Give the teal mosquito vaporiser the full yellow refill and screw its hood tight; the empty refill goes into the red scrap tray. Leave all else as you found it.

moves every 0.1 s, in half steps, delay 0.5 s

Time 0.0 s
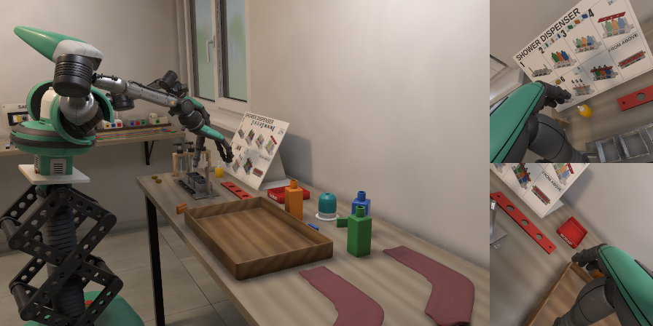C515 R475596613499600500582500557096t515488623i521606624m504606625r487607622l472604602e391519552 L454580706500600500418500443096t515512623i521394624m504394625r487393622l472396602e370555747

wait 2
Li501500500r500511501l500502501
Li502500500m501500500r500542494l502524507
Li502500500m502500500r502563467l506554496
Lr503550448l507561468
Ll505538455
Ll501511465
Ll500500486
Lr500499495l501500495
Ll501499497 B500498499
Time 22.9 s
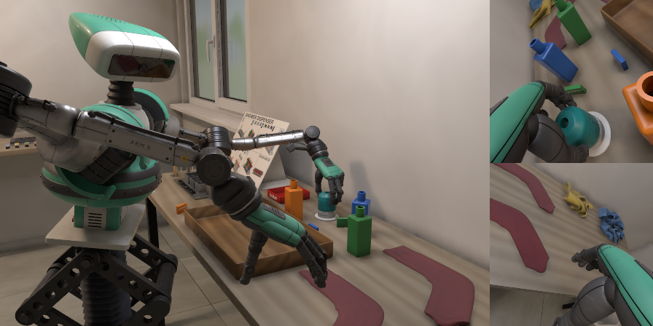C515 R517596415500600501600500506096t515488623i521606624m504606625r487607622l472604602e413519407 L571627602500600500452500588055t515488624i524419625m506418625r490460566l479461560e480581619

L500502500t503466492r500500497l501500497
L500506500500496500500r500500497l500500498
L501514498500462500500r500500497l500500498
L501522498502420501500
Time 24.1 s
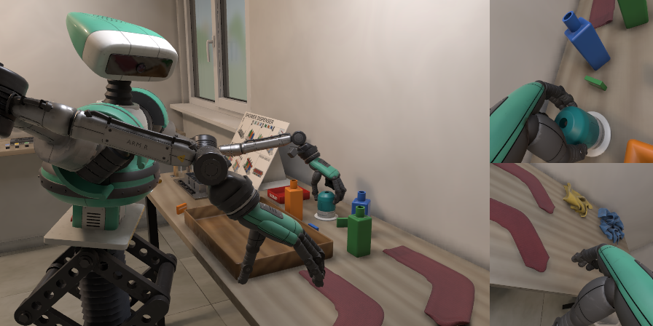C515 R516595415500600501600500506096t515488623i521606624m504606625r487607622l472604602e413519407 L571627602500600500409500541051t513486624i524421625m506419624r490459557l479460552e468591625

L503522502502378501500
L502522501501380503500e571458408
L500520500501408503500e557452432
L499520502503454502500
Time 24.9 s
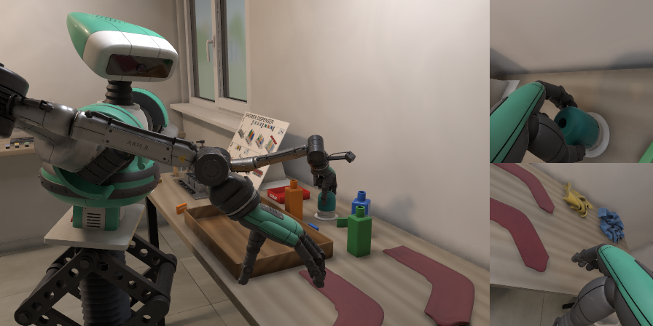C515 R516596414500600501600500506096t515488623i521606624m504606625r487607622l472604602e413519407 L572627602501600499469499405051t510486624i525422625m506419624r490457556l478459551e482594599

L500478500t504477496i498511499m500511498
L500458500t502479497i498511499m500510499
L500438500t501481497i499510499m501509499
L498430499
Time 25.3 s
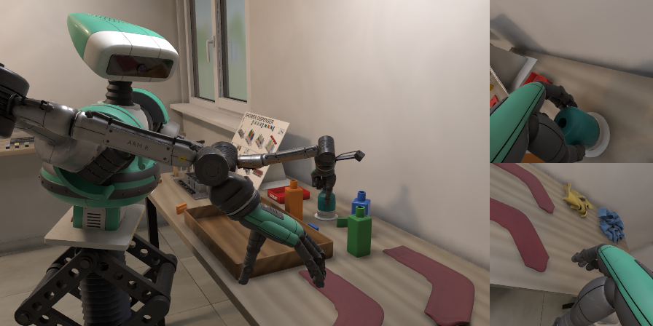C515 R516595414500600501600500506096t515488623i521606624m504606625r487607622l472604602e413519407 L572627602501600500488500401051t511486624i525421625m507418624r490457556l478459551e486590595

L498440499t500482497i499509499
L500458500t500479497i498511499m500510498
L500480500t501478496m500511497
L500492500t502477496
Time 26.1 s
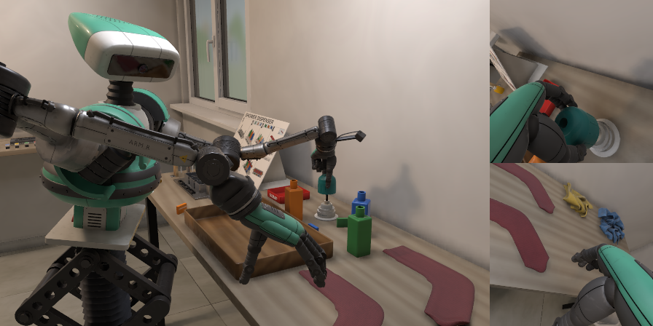C515 R517595415500600501600500506096t515488623i521606624m504606625r487607622l472604602e413519407 L572611602500600500489500401052t512486624i525421626m507418625r490457556l478459551e488585596

L490506534500520500500
L481512562500538500500
L473522581500554500500e435538594
L470540588500564500500
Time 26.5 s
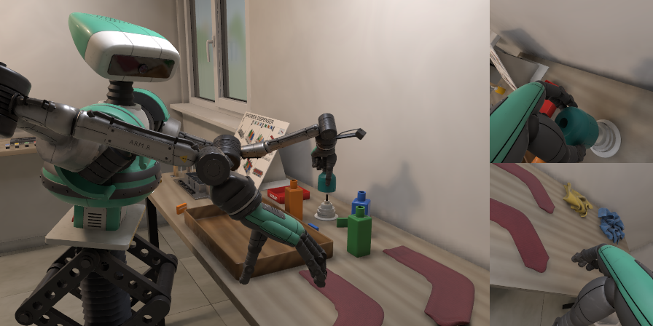C515 R517595415500600501600500506096t515488623i521606624m504606625r487607622l472604602e413519407 L572610602500600500489500401052t511486624i525421625m507418625r490457556l478459551e489585596

L473556581499568502500
L477564567500564500500
L483564551500554500500
L488556533500534500500
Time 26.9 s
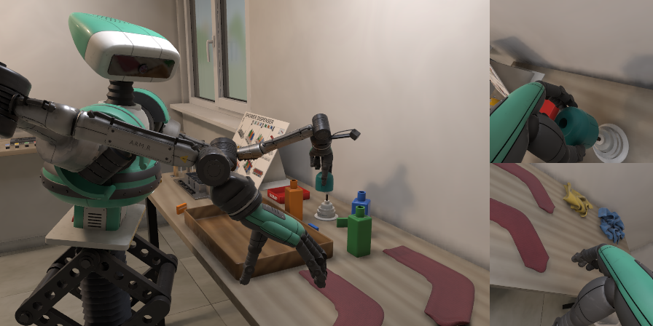C515 R517596415500600501600500506096t515488623i521606624m504606625r487607622l472604602e413519407 L570611608500600500475500403052t511486624i525421625m507418625r490457556l478459551e484589603

L493544517498516499500
L498536506
L499530502500502500500t502483498i499508499m500509498
L500520500t501494500i499503500m500503500
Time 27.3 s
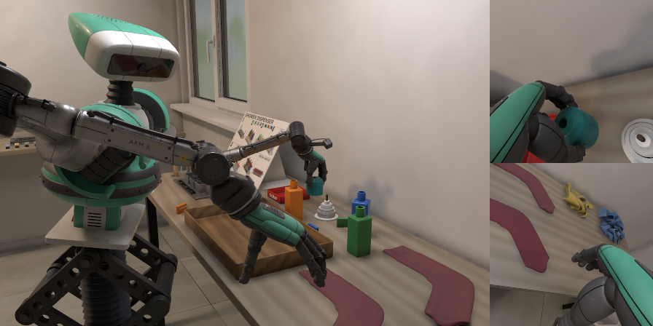C515 R517595415500600501600500506096t515488623i521606624m504606625r487607622l472604602e413519407 L565622625500600500434500425052t510486624i525421625m507418625r490457556l478459551e467596621

L500508500t500501500i500499500m500499500
Lt500501500i500498500
Lt500501500i500498500m500498500
Lt500502500i500498500m500498500
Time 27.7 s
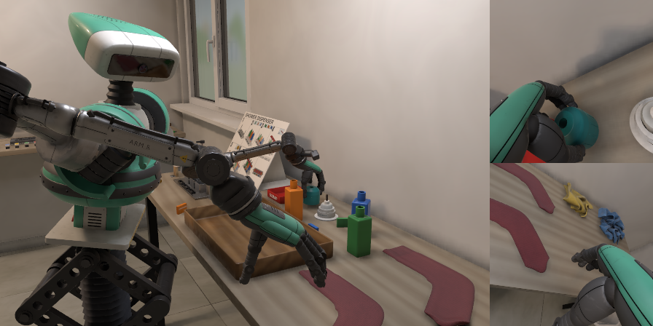C515 R517595415500600501600500506096t515488623i521606624m504606625r487607622l472604602e413519407 L563632629500600499423500436052t510486624i525421625m507418625r490457556l478459551e460598625

Lt501506500i500494500m500494500r500501501l500501501
Lt503506500i499493500m500494500r500500503l501502503
Lt503504500m500497500r500501504l500502505
Lt503501500r500503505
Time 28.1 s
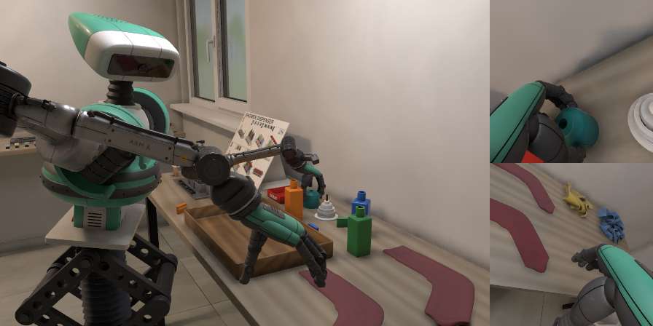C515 R517596415500600501600500506096t515488623i521606624m504606625r487607622l472604602e413519407 L563634629500600500422500437056t510489624i525419625m507416625r490457556l478459551e460599625

Lm500501500r500502505l500500502
Lr500501505l501500502
Lt501500500
Lr500500502l500500502
Lr500500501l500500502
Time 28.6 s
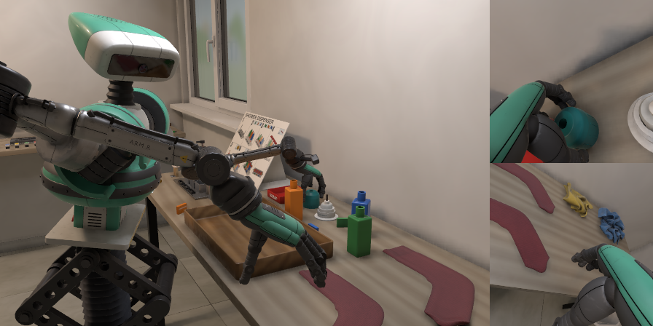C515 R517596415500600501600500506096t515488623i521606624m504606625r487607622l472604602e413519407 L563634629500600500423500437068t513495624i524412625m507411625r490457559l479461554e460599625

L500496500r500500501
L500484500
L502468497500498500500t500496500i500503500m500503500
L506450480503488499500t500494500i500505500m500505500
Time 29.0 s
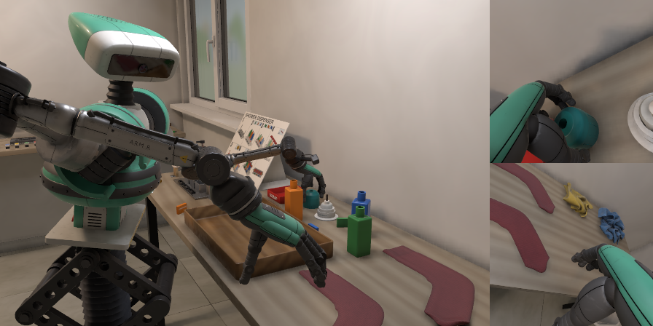C515 R517596415500600501600500506096t515488623i521606624m504606625r487607622l472604602e413519407 L563634629500600500423500437068t515495624i524412625m507411625r490460565l479461558e460599625

L513440458503478502500t500494500i500505500m500505500
L522448431505466503500t500499500i500501500m500501500
L529460413507458504500t500492500i499504500m500503500r500500499
L530466405508454506500t500499500i500502500r500501500
L527466412508456506500t500494500i500504500m500504500r500500499
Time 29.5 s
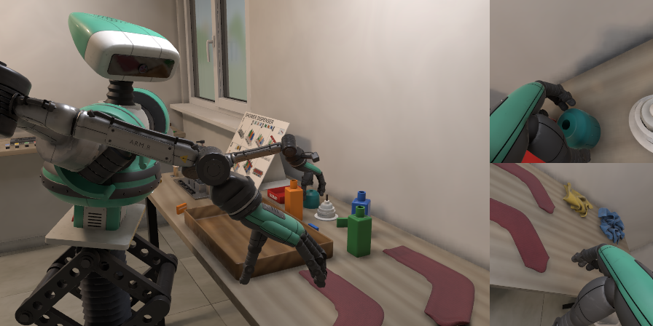C515 R517596415500600501600500506096t515488623i521606624m504606625r487607622l472604602e413519407 L564631629500600500423500436067t515494624i524412625m507412625r490460566l478461559e461598625

L521474432507466504500t500502500i501500500m500501500r500500501
L514484457505478503500i500499500
L507492478502488501500i500499500
hold
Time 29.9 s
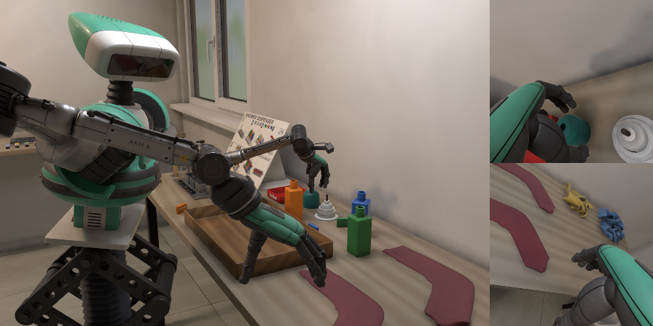C515 R517595415500600501600500506096t515488623i521606624m504606625r487607622l472604602e413519407 L567621617498600503439501421057t515488624i524417625m507416625r490460566l478461559e472596615

hold
hold
L500518500i500501500m500501500
L498538499t500497500i500503500m500503500
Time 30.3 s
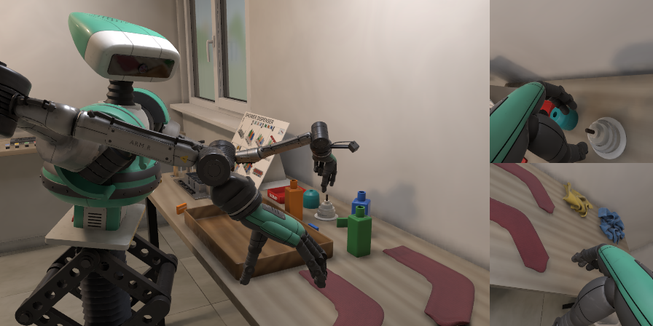C515 R517596415500600501600500506096t515488623i521606624m504606625r487607622l472604602e413519407 L572616603493600506460503408052t515486624i524419625m507419625r490460566l478461559e485589600

L498554499t500496500i500502500m500502500r500500499e491516503
L499560502t501491500i499504500m500503500r500500497l501500498
L499556502t500499500i500501500m500501500r500500499l501500500
L498544499t500496500i500504500m500504500r500500499l500500499
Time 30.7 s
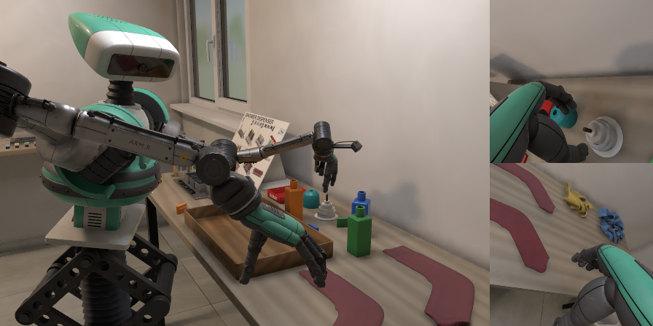C515 R517596415500600501600500506096t515488623i521606624m504606625r487607622l472604602e413519407 L572615602493600506462503408054t515487624i524419625m507419625r490460567l478461559e485589599

L500526500i500504500m500505500r500500501l500500501
L500510500t500491500i500510500m500510500r500500501l500500501
Lt500496500i500505500m500505500
Lt500501500i500505500m500501500
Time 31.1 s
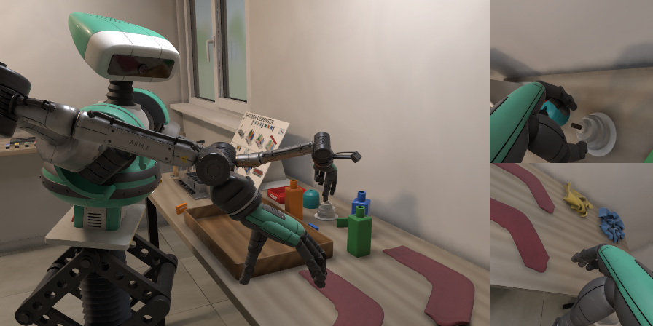C515 R517596415500600501600500506096t515488623i521606624m504606625r487607622l472604602e413519407 L572625602493600506462503408047t515483624i524421625m507421625r490460565l479461559e484591599

Lt500497499i500501499m500502499
L500500500t500492498i500503499m500504498r500500498l500500499
L500496500t500491498r500500497l501500497
L500478500m500504499
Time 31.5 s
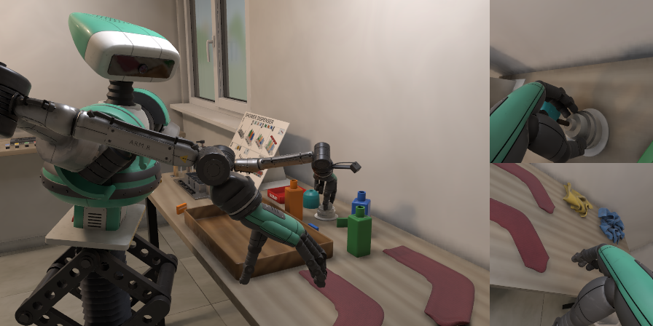C515 R517596415500600501600500506096t515488623i521606624m504606625r487607622l472604602e413519407 L572631602493600506462503408036t515478624i524427625m507427625r490460565l479461559e483593598

L498454503500502500500i499503500r500500497l501499497
L491428518500508500500t501493499r500500497
L480416537500514500500i499504499m499505499r500500497l500500498
L462440568500524500500t501492499r500500497l500500498
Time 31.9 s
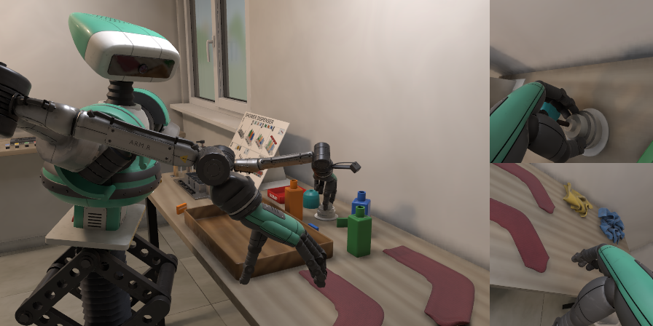C515 R517596415500600501600500506096t515488623i521606624m504606625r487607622l472604602e413519407 L572631602493600506462503408034t515478624i524430625m507429625r490460566l479461559e483593598

L447474594500532500500t501491499m500505499l500500498
L439496611500536500500t500489498i500504499r500499497l500499498e413516606
L440498612500536500500i500505499m500506498l500499498e409502601
L440498612499536502500
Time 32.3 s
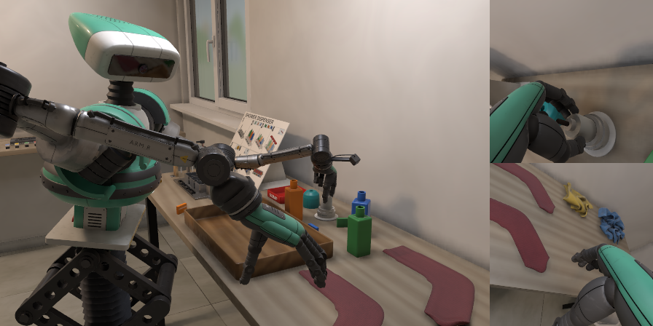C515 R517596415500600501600500506096t515488623i521606624m504606625r487607622l472604602e413519407 L571623603493600506460503409033t515477624i524429626m507428625r490460562l479460555e483592601

L440500609499536502500i499505499r499499499l500499499
L442508606500534500500
L448518597500534500500
L460526574500528500500r500498499
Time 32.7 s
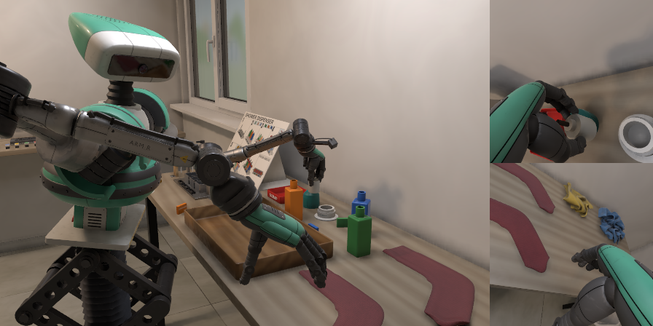C515 R517596415500600501600500506096t515488623i521606624m504606625r487607622l472604602e413519407 L562615620495600508442504419033t516477624i524430625m506429625r491460558l479460553e471595619

L474526547500518500500
L487518523500508500500
hold
hold
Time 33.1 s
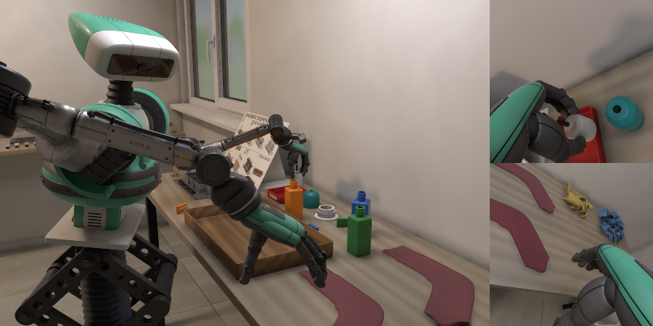C515 R517596415500600501600500506096t515488623i521606624m504606625r487607622l472604602e413519407 L550616643497600509423503436033t515477624i524430625m506429625r490459557l478459551e451592636

hold
hold
hold
L500516500
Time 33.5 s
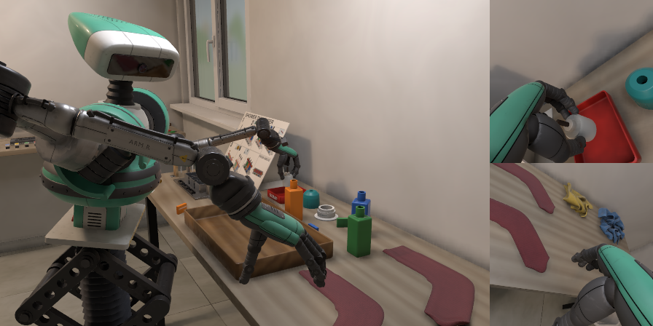C515 R517595415500600501600500506096t515488623i521606624m504606625r487607622l472604602e413519407 L544621654498600509415503448033t515477624i524430625m506429625r490457556l478458551e440590641

L500530500
L498540499
L499536502
L500534500
L500528500t500492498i499503499m500504499
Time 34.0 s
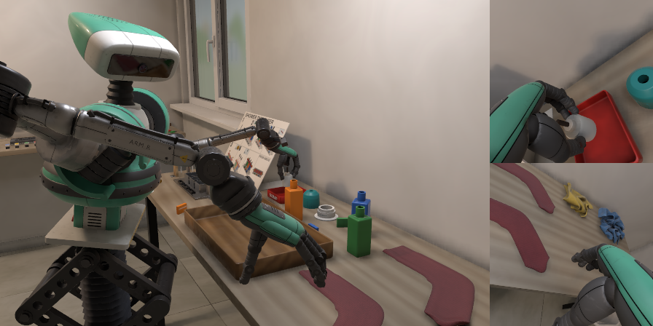C515 R517596415500600501600500506096t515488623i521606624m504606625r487607622l472604602e413519407 L544621655499600509415503448033t515477624i524430625m506429625r490457556l478458551e440590641

L498518499t500497500i500501500m500501500
L500508500t500501500i500499500m500499500
Lt500501500i500499500m500499500
Lt500502500i500498500m500498500
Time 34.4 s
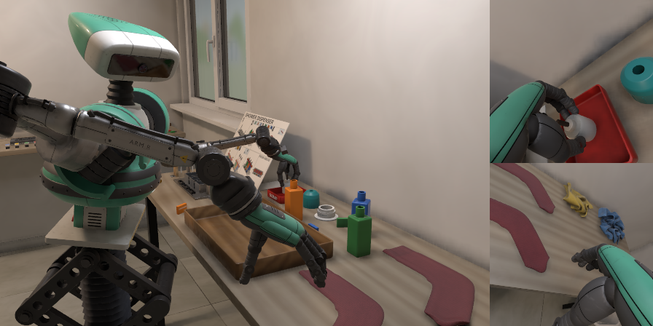C515 R517596415500600501600500506096t515488623i521606624m504606625r487607622l472604602e413519407 L544629655498600509415503448033t515477624i524430625m506429625r490457556l478458551e439592640

Lt500502500i500497500m500498500
Lt500505500i500494500m500495500r500501501l500501501
Lt500508500i500492500m500492500r500501502l500501504
Lr500502506l500501503
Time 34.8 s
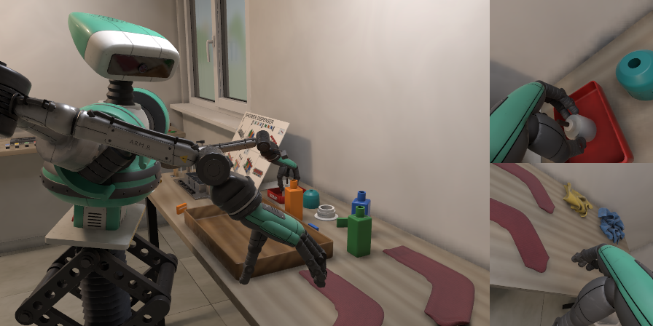C515 R517596415500600501600500506096t515488623i521606624m504606625r487607622l472604602e413519407 L544632654498600509415503448035t515479624i524429625m506428625r490457556l478458551e438593640

Li500496500r500501504l501501506
Ll501501504
L499484502r500502503l501501504
L499464502r500502503l500500502
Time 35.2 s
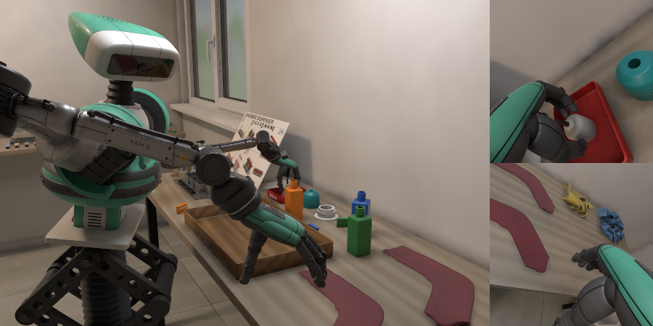C515 R517596415500600501600500506096t515488623i521606624m504606625r487607622l472604602e413519407 L544632654498600509415503448044t515482624i524424625m506424626r490458557l478459552e438593640

L484438509500490500500t500501500i500499500m500499500r500501503
L464420522500476500500l500500501
L439422538500456500500r500499501e476466525
L418436551500440500500r500499501
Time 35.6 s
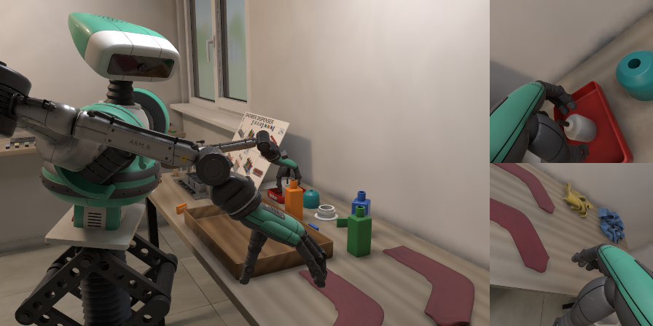C515 R517596415500600501600500506096t515488623i521606624m504606625r487607622l472604602e413519407 L544632654498600509415503448054t515488624i524419625m506419626r490459561l479461558e438593640

L405448560500432500500r500499501
L403450563501428503500
L404456566501432503500
L406464572499436502500
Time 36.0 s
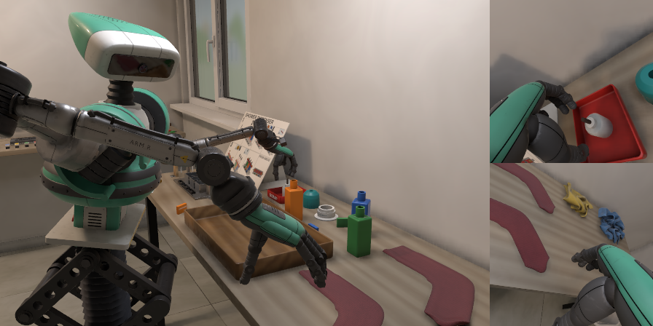C515 R517596415500600501600500506096t515488623i521606624m504606625r487607622l472604602e413519407 L539619658498600509421504438056t515488624i524418625m506418626r490461565l478461560e437590642

L413482584499450502500
L424504596501468503500
L430520602501478503500
L432524606502482501500
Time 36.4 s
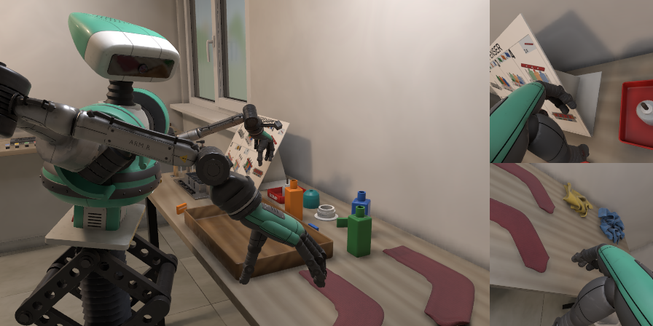C515 R517595415500600501600500506096t515488623i521606624m504606625r487607622l472604602e413519407 L520608670494600507458503409056t515489624i524418625m506418626r490460566l479461560e431584646

L432524606502482501500
L432524606502482501500e483498501
L432524606502482501500e488490504
L432522606502482501500
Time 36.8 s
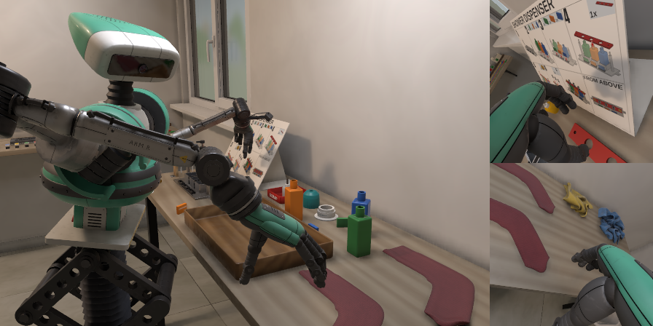C515 R517596415500600501600500506096t515488623i521606624m504606625r487607622l472604602e413519407 L504606687492600504487503401056t515489624i524418625m506418626r490460566l479461560e425585646

L432524606502482501500
L434524603502482501500
L443518587503484499500
L458514563503488499500
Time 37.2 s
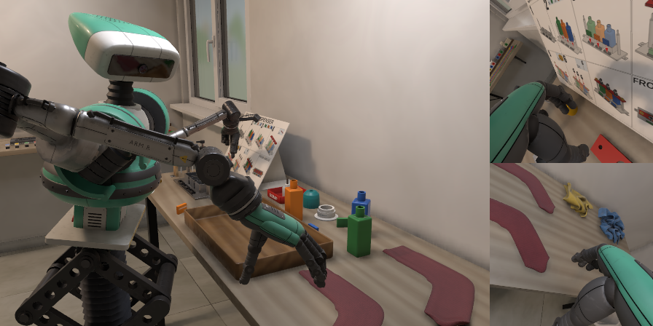C515 R517596415500600501600500506096t515488623i521606624m504606625r487607622l472604602e413519407 L490611709492600503500503400056t515489624i524418625m506418626r490460566l479461560e421586645

L476508537
L490504515502498501500
hold
hold
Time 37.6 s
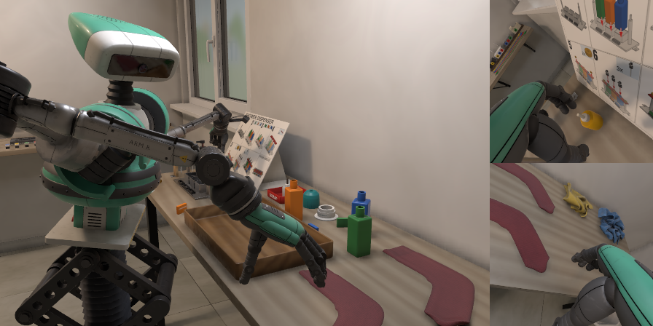C515 R517596415500600501600500506096t515488623i521606624m504606625r487607622l472604602e413519407 L477615729491600501512502401056t515489624i524418625m506418626r490460566l479461560e421582647

L509518501t500499500i500501500m500501500
L515536503t500496500i500502500m500502500
L517552504t500491499i500504500m500504499r500500498l500500498
L512560503t500497500m500504500r500500501l501500500
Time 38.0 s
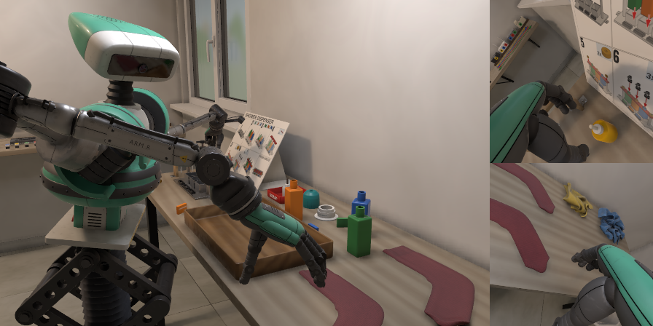C515 R517596415500600501600500506096t515488623i521606624m504606625r487607622l472604602e413519407 L473617736491600502516503401056t515489624i524418625m506418626r490460566l479461560e423580648

L506558502t500496500i500503500m500503500r499500500l501500500
L501548498t500500501r500500501l500500501
L500528500t500494500i500507500m500506500
L500512500t500491500i500511500m500511500
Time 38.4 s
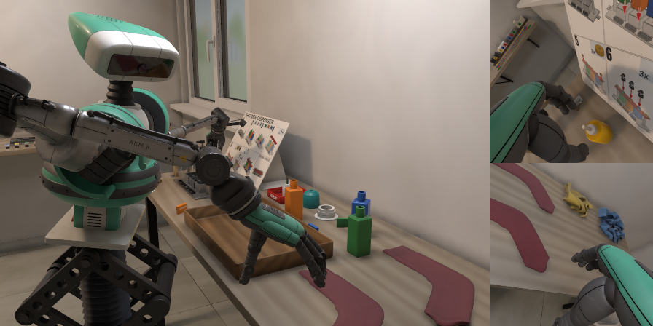C515 R517596415500600501600500506096t515488623i521606624m504606625r487607622l472604602e413519407 L474621736491600502516503401052t515486624i524419625m506419625r490460566l479461560e425580648

Lt500496499i500501500m500502499
Li500501500m500501500
Lt500498500i500501500m500502500
Lt500492499i500506499m500506499r500500498l501500498
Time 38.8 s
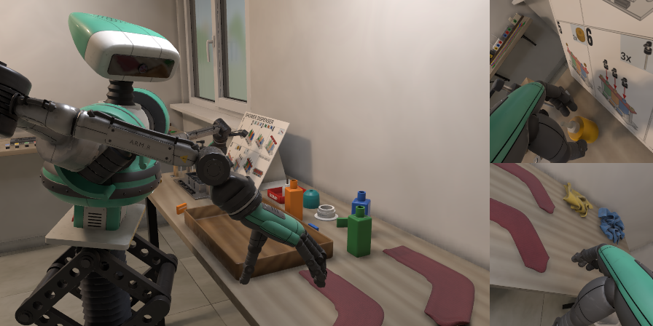C515 R517596415500600501600500506096t515488623i521606624m504606625r487607622l472604602e413519407 L476632736491600502516503401044t515482625i524423625m506423625r490460566l479461560e427583647

Lt501490498i499506499m500506498
Lt500495499i499502500m500503499
Lt500502500i500495500m500497500r500500501l500500501
Lt500508500i500492500m500493500r500500502
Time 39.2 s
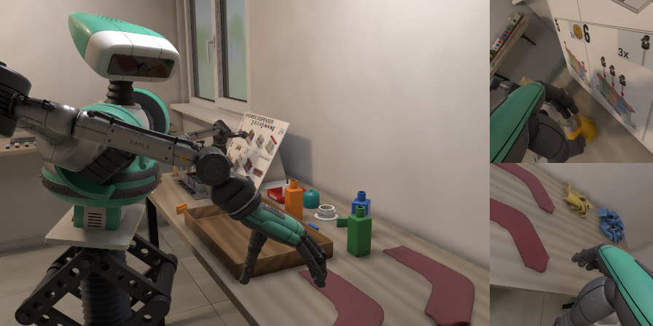C515 R517596415500600501600500506096t515488623i521606624m504606625r487607622l472604602e413519407 L476633736491600502516504401034t515477624i524428625m506428625r490460566l478461560e427584646

Lt500508500i500492500m500493500
hold
Lm500499500
hold
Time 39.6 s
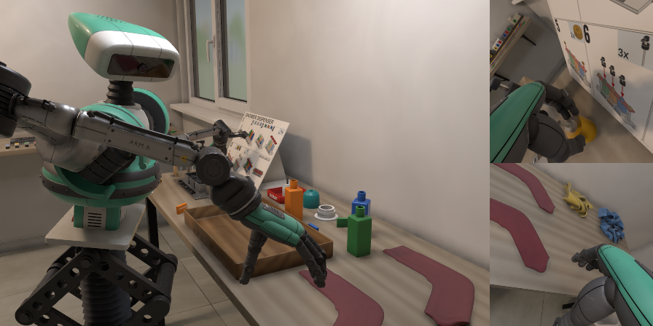C515 R517596415500600501600500506096t515488623i521606624m504606625r487607622l472604602e413519407 L476633736491600502516504401031t515476624i523431625m506429625r490460564l479461558e427584646

hold
hold
hold
hold
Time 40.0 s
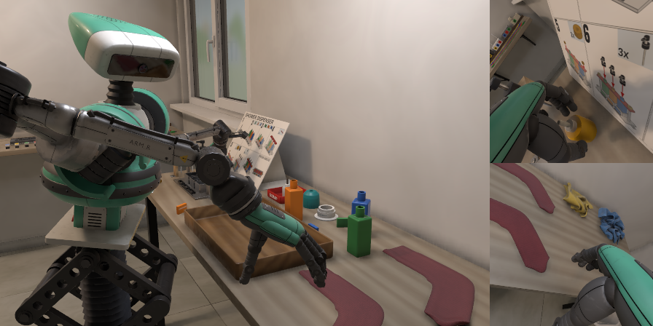C515 R517596415500600501600500506096t515488623i521606624m504606625r487607622l472604602e413519407 L476633736491600502516504401046t515484624i523423625m506422625r490460566l479461559e427584646

L498500499
L496502499
L494506501t500497500i500502500m500503500
Lt500491500i500508500m500508500
L498504499t500499500i500502500m500502500
Lt500495500i500502500m500502500r500500499l500500499
Lt500490498i500503499m500504498r500500497l500500498
Lt501485497i500507499m500507498l501500497
Lr500500497
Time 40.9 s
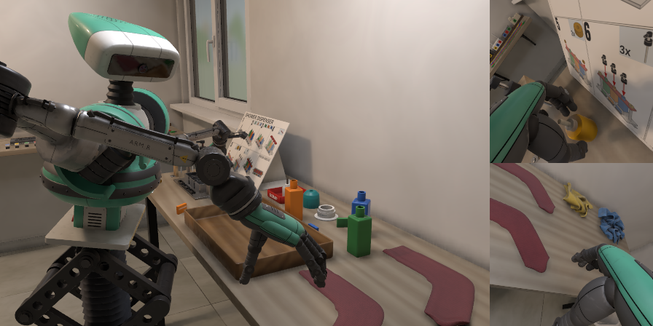C515 R517596415500600501600500506096t515488623i521606624m504606625r487607622l472604602e413519407 L475634736491600502516504401046t515483624i523423625m506423625r490460566l479461559e427584646

Li499506499m500507498r500500497l501499497
Lt501488498i499506499
L500496500r500500497l500500498
L501480498r500500497l500500498e494488506
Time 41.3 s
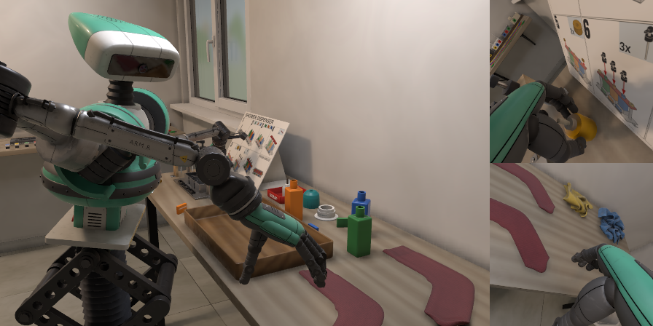C515 R517596415500600501600500506096t515488623i521606624m504606625r487607622l472604602e413519407 L475634736491600502516504401035t515477624i523427625m506427625r490460565l479461558e427584646

L506460494
L522440471500504500500
L539428444500508500500r499499498l500499498
L550424428500510500500
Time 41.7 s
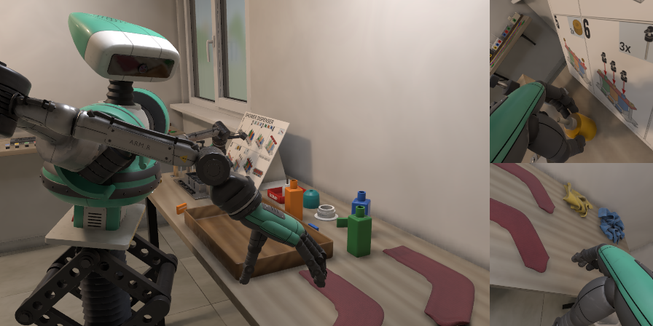C515 R517596415500600501600500506096t515488623i521606624m504606625r487607622l472604602e413519407 L475634736491600502516503401033t515476624i524428625m506428625r491460561l479460555e427584646

L554424423499510502500
L556432419497510501500r500498499l500499499
L560444417498510499500
L564468411498512499500e511494502
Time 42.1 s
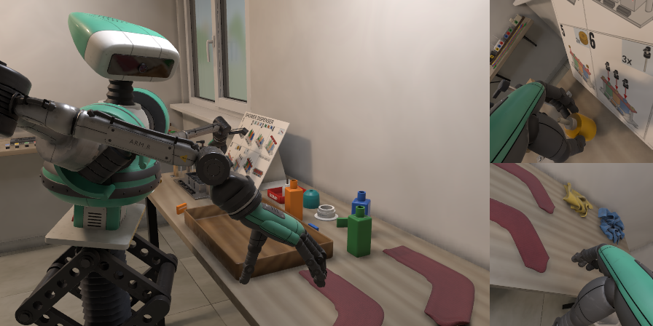C515 R517595415500600501600500506096t515488623i521606624m504606625r487607622l472604602e413519407 L477627734491600502515504401033t515476624i524428625m506428625r491460558l479460553e425582647

L569488404499512502500
L571498401499512502500
L572500402498510499500
L571500403498510499500
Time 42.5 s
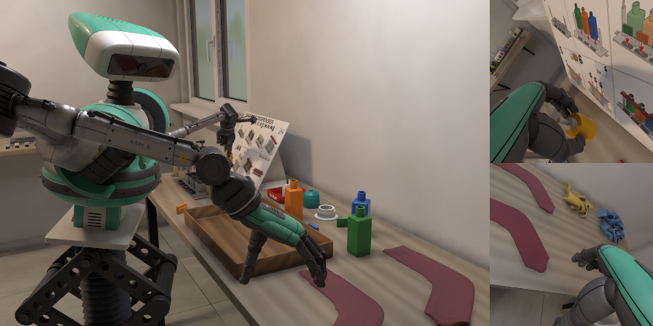C515 R517596415500600501600500506096t515488623i521606624m504606625r487607622l472604602e413519407 L487612719491600503508504400033t515476624i524428625m506428625r490459556l478459551e423582647

L570500402498512499500
L570500402498512499500
L571500401498512499500
L571500403498510499500
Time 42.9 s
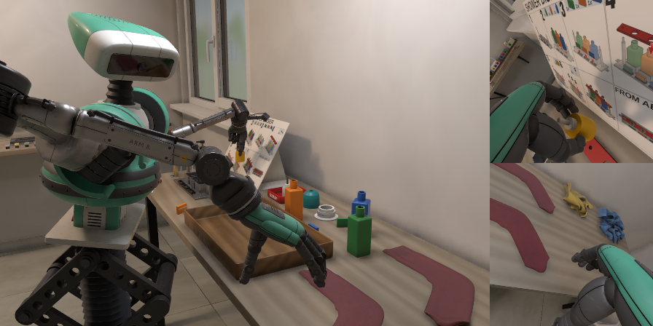C515 R517595415500600501600500506096t515488623i521606624m504606625r487607622l472604602e413519407 L501608700491599504500504400033t515476624i524428625m506428625r490458556l478458551e426581647

L571502403498510499500
L570502402500512500500
L570500402499512502500
L570500402497512501500
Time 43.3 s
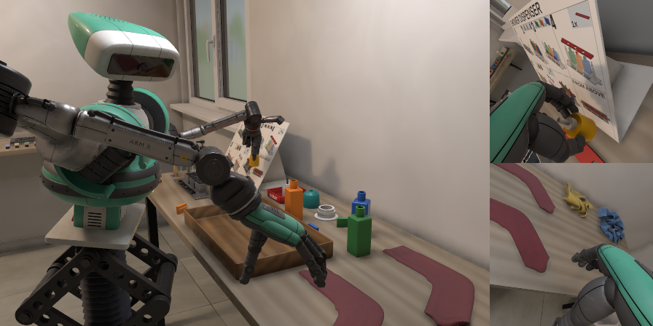C515 R517596415500600501600500506096t515488623i521606624m504606625r487607622l472604602e413519407 L516608680491600505492504400033t515476624i524428625m506428625r490458556l478458551e435583646

L570500405498510499500
L569500404498510499500e567502453
L570500402500512500500
L571500403500512500500
